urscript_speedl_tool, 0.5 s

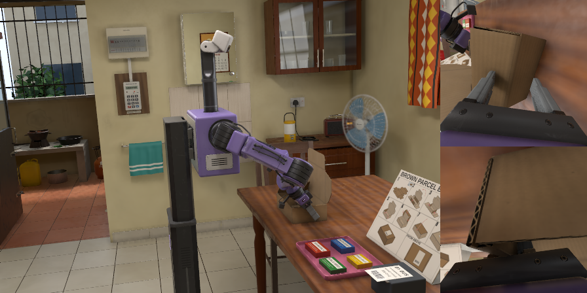R 384 693 1926, 57 82 1, -14 8 99, 17. L 324 640 2177, 13 64 -76, -10 77 63, 70. Base. Camera 1476, -1 18 98, 100 6 0

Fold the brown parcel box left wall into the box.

speedl(in_tool([0.000, 0.000, 0.000, 0.00, 0.00, 0.00]), a=5) # right
rq_move(214) # right
speedl(in_tool([-0.007, -0.011, 0.031, -0.63, -0.20, 0.04]), a=5) # left
rq_move(97) # left
set_base([0.000, 0.000, 0.000])
